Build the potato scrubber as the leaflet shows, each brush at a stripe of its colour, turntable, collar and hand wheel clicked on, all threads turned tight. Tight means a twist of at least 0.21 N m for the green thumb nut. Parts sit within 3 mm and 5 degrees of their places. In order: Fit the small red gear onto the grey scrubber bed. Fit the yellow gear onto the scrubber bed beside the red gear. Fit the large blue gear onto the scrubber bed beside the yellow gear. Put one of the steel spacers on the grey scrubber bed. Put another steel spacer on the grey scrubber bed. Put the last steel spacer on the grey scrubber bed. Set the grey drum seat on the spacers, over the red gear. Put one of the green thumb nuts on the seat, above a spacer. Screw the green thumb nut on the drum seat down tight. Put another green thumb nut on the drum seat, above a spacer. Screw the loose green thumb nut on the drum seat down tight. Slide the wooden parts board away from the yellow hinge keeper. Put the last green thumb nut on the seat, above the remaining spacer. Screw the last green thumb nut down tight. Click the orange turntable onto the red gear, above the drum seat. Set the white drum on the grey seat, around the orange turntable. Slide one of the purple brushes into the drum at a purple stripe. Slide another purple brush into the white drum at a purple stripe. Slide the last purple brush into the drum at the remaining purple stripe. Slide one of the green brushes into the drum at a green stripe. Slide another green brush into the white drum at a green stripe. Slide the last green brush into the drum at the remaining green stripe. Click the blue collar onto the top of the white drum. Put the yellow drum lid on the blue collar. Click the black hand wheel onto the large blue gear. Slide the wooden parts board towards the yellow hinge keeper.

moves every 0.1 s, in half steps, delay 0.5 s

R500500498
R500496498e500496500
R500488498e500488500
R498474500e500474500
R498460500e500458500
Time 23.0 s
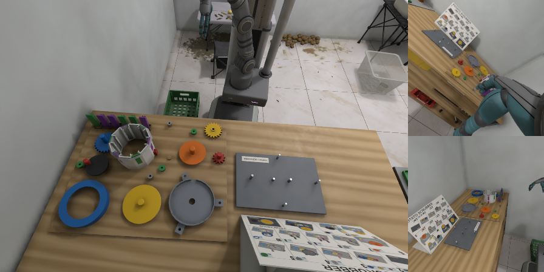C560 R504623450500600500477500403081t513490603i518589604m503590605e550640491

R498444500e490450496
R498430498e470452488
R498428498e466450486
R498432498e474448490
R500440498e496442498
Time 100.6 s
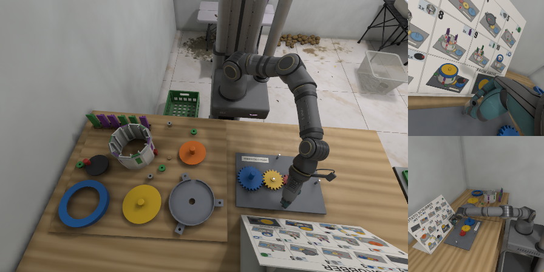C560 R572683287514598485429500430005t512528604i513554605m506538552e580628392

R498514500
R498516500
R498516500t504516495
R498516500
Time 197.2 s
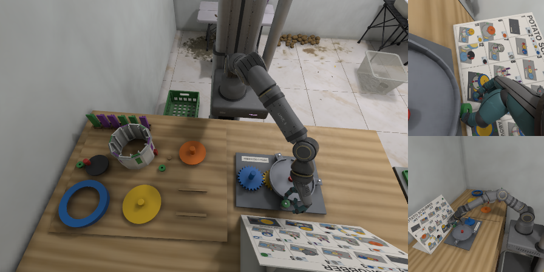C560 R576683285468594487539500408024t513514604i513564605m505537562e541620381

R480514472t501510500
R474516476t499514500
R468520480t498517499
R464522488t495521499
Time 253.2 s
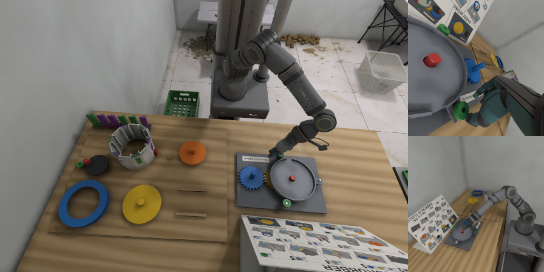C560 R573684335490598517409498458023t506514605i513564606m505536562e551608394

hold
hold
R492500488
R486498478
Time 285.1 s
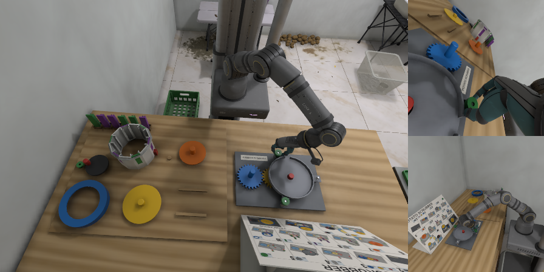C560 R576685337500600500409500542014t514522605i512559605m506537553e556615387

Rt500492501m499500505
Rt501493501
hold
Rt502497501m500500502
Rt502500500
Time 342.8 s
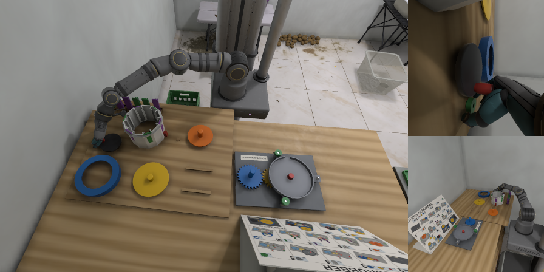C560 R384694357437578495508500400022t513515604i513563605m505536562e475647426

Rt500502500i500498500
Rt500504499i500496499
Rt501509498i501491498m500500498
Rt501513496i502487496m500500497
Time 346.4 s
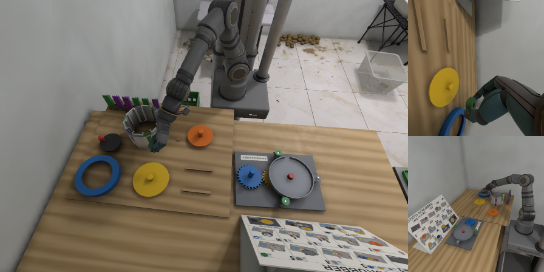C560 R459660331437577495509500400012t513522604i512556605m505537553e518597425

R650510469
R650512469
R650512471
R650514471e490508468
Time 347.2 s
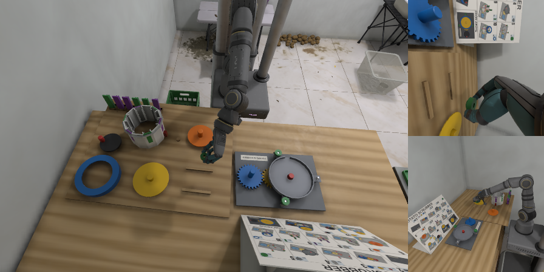C560 R507663321437578495509501400013t512522604i512556605m505538552e535594421

R650518477
R650518477
R650518479500498500500
R650520481
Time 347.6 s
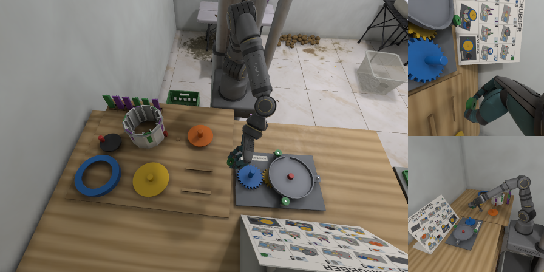C560 R528665317437578494510500401013t512522604i512556605m505538552e533596417

R650522483e555562414
R652524485
R652524485
R650526489
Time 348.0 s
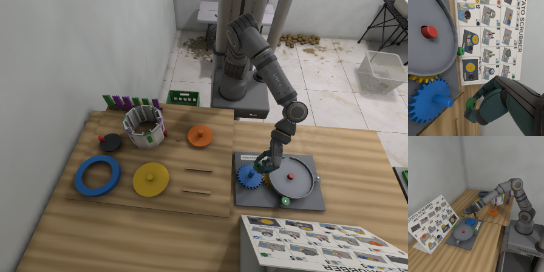C560 R551668314438578494510500401013t512522604i512556605m505538552e533600405

R648528491
R644534497
R634538503500498500500
R606542509
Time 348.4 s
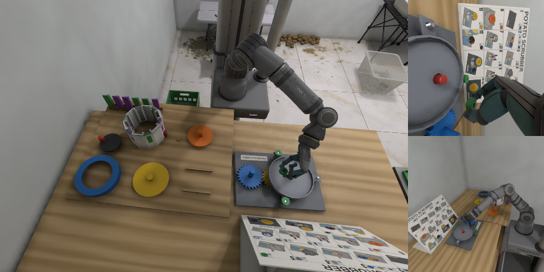C560 R577671310438578494511500401013t512522604i512556605m505538552e544611389

R574542511
R542530508
Rt502514497
R506506502
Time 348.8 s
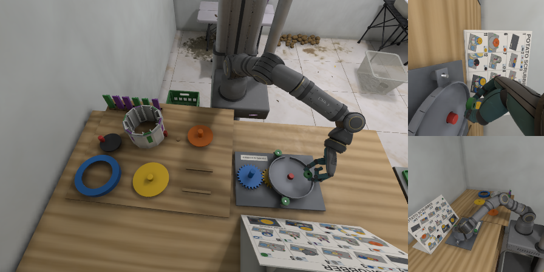C560 R597675309438578494511501401013t512522604i512556605m505538552e556620383

hold
hold
hold
hold
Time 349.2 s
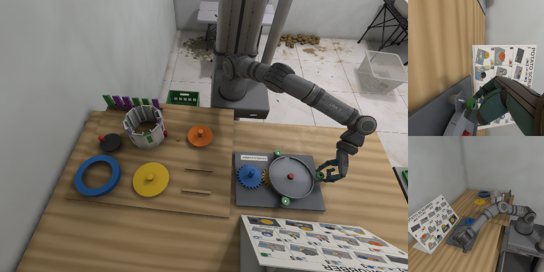C560 R609681311437578493511501401013t512522604i512556605m505538552e567630382

hold
R496498500
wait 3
R498498500
hold
hold
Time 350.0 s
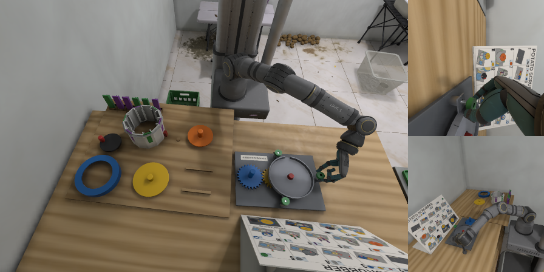C560 R609682311438578493511500401013t512522605i512556605m505538552e568630382

R498500498
R496504498500500496500
R496508496
R496510498502500496500e492506492
R498512498
R498514500
hold
R498506500
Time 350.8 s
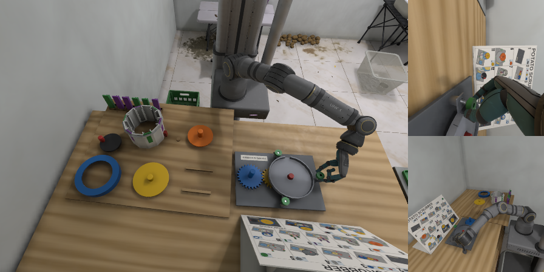C560 R609682311438578493511500401013t512522605i512556605m505538552e568630382

hold
hold
Rt501507499i501494499
Rt501500500i500499500
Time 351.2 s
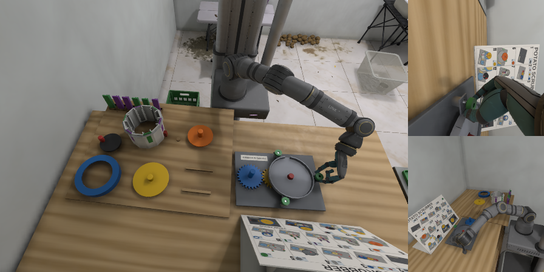C560 R609684311439579494512501401012t512522605i512556605m505538552e567631381

Rt500499500i500501500
Rt500498500i500502500
Rt500498500i500502500
Rt500497500i500502500
Rt500494500i500506500m500499504
Ri500505500m500500505
Rt501496500m500500505
Rm500500505
Rm500499504
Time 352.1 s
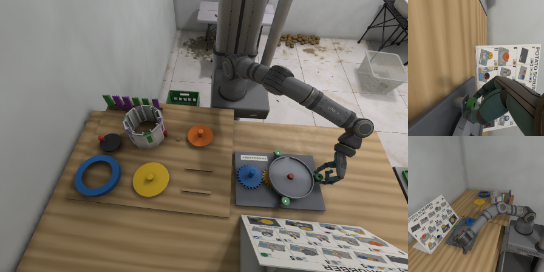C560 R609685311439579494511501401016t512520605i512559605m505538552e567631381

Rm500499504
hold
Rm500500502
hold
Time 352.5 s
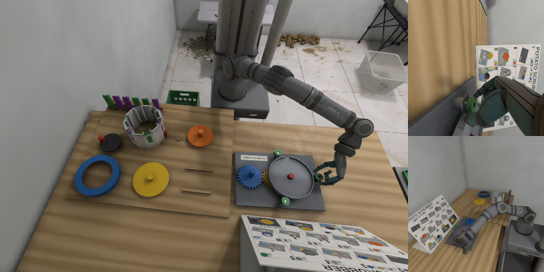C560 R609685311439579494511501401024t512515605i512564605m505538557e567631381

hold
R496486500500500496500
R496476500500500488500
R494474500502500476500
R492480500504500466500
R490488498504500458500
R490494498504502454500
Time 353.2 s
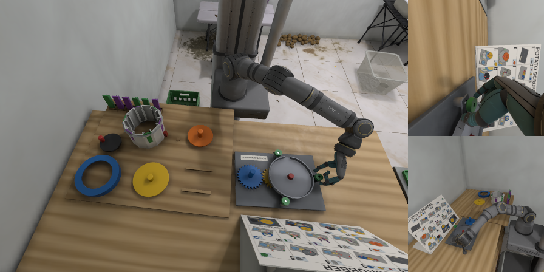C560 R609685311439579494511501401024t513514605i512564605m505537562e567631381

R490494498504500450500
R490496498506500452500
R492502498506500456500e436480499
R494508498504500464500e448490496
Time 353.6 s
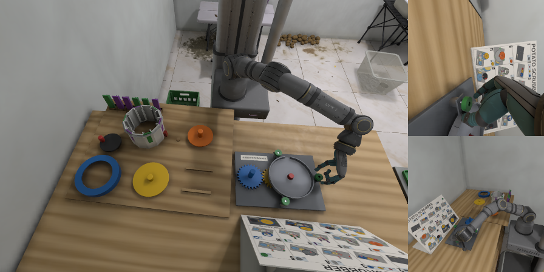C560 R608682310451587495512501401024t513514605i512564605m505537562e561626381

R496510498502500476500
R496506500
hold
hold
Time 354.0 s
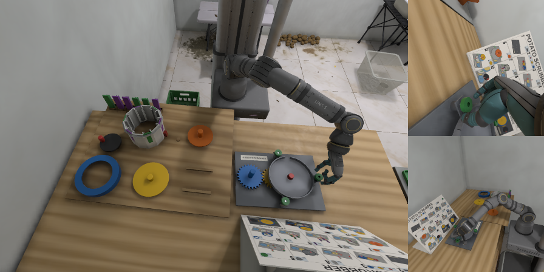C560 R608682310472596496512500401024t513514605i512564605m505537562e553622381

hold
R508500488
R516500478502500500500
R520500470
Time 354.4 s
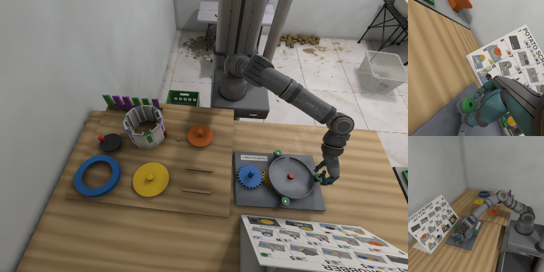C560 R608683310484599498511499401024t513514605i512564605m505537562e546621381

R518500472
R512498472t500503499
R506498470t501507499
R498500468t500510499
R492500468t499513499
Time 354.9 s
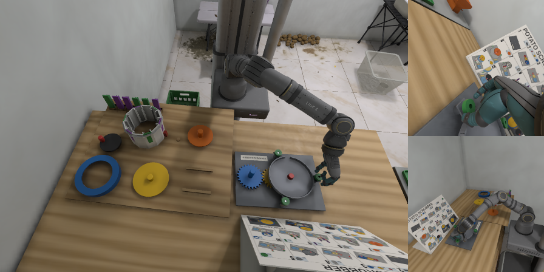C560 R609683308485599498512500401025t513513605i512564605m505537562e548623380

R484502472t496515499
R476502476t494516499
R470504486t491514499
R468504496t489508499
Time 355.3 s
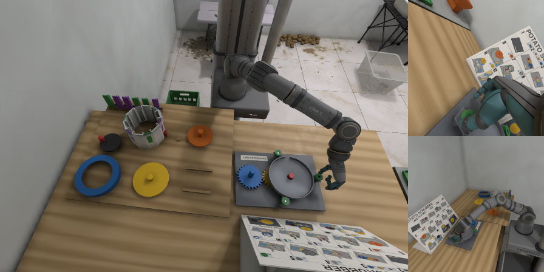C560 R612683305484599499512501401033t514505605i512564605m505537562e551626379

R470498508t494500500
R472494514t500494501
R476494522t502492501
R484494528t503493501
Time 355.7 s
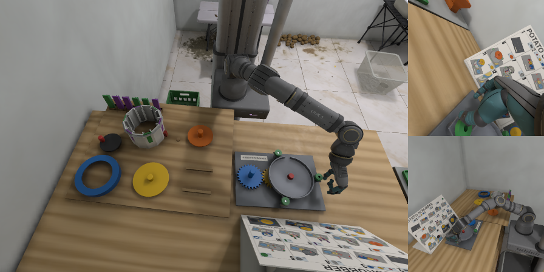C560 R611683301485599499511500401019t518519604i512564605m505537562e552628377

R498498532
R508500532t502495500
R518500524e504498502
R524502516t503496500
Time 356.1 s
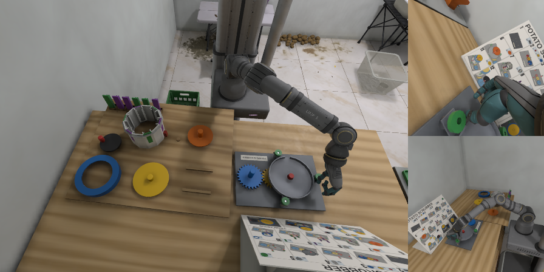C560 R606683302485599498511500401018t510520604i512564605m505537562e548625379

R528502508t504497500
R526500500t505499501
R522500490t506501501
R518498482t506503501
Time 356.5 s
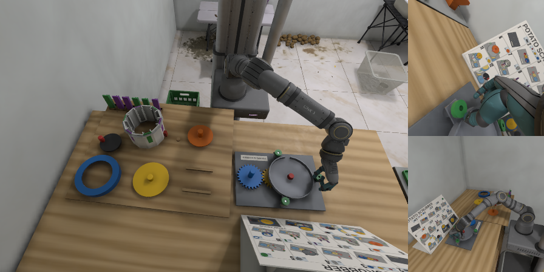C560 R606683306484599498511500401022t510516604i512564605m505537562e546622380

R512500476t505506500
R508500472t504508500
R500502470t502511499
R494504468t500512499
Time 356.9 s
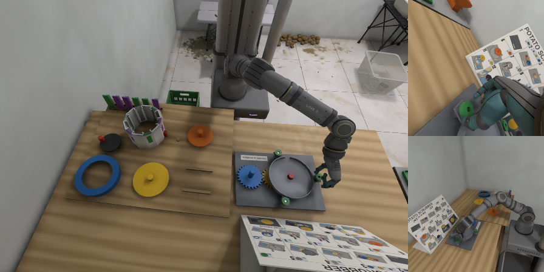C560 R609683308484599499512500401028t510510604i512564605m505537562e548623380

R486502472t497513499
R478502478t494510499
R472502488t493507499
R470502496t492503500
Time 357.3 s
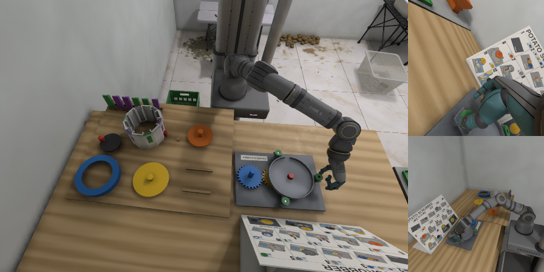C560 R612683305485599499512501401031t516507605i512564605m505537562e551626379

R470498506t494498500
R470494512t498494501
R474492522t499492501
R484494530
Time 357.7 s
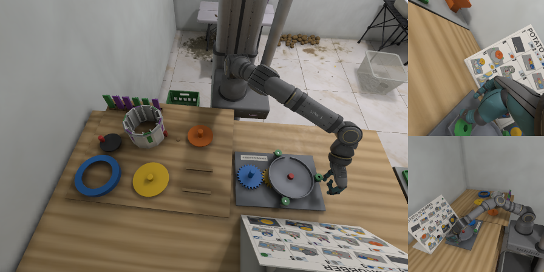C560 R611684301485599499511500401018t518520604i512564605m505537562e552628378

R498498534t501494500
R508500534e492488506
R516500532t502497500
R520502530
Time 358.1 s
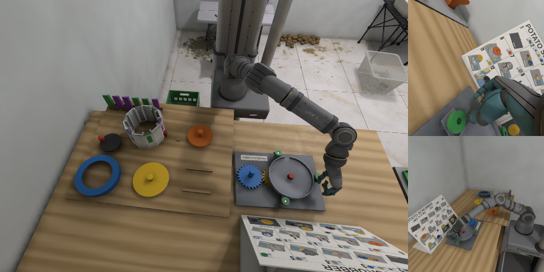C560 R607684301484599498511500401017t511520604i512564605m505537562e549626378

R514502520t503499500
Rt502500500
Rt500502500
hold
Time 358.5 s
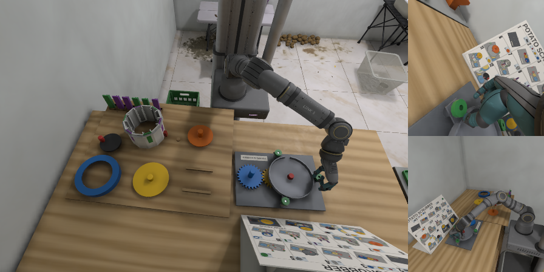C560 R605683306485599498511500401024t511514604i512564605m505537562e546622380

hold
R508498492
R514498482
R520498476
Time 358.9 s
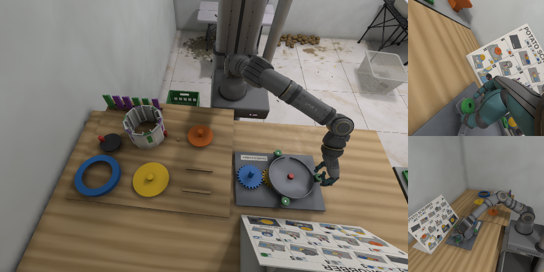C560 R608684310484599498511500401025t514512604i512564605m505537562e546621380

R516498474
R512498472
R506500470t501507500
R498502468t501510500
R492502468t499512500
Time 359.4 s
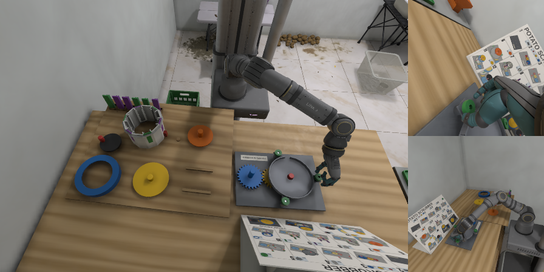C560 R609684309484599499512500401024t513514604i512564605m505537562e547622380

R484504472t497513499
R476504476t494513499
R470502486t491510498
R468500496t490505499
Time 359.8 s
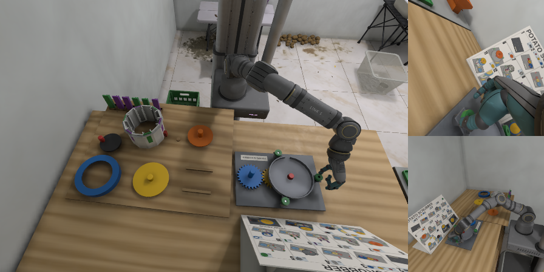C560 R612683305485599499512501401031t514507605i512564605m505537562e551626379

R468496506t492500499
R468492514t499494501
R472492522t502493501
R482492530
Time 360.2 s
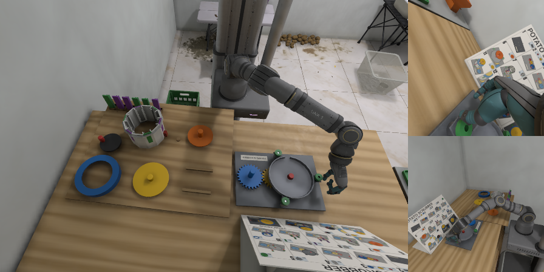C560 R611684301485599499511501401018t518520604i512564605m505537562e552628377

R496496534
R508500532t501498500
R520502524
R526506514t502498500e514510496
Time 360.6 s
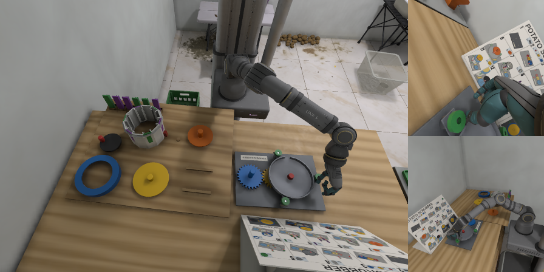C560 R606684302484599498511500401018t510520604i512564605m505537562e547624379

R528504504
R526502496
R522500490t505502501
R518500482
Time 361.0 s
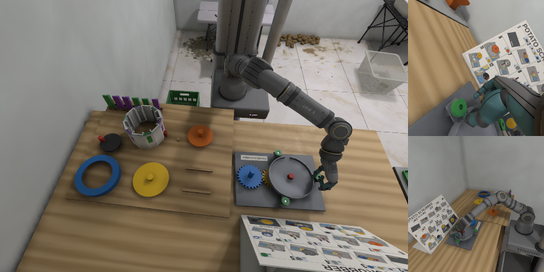C560 R605683306485599498511500401022t511516604i512564605m505537562e546622380

R512500476t506506501
R506500472t505509500
R500502468t503511499
R492504468t500512499
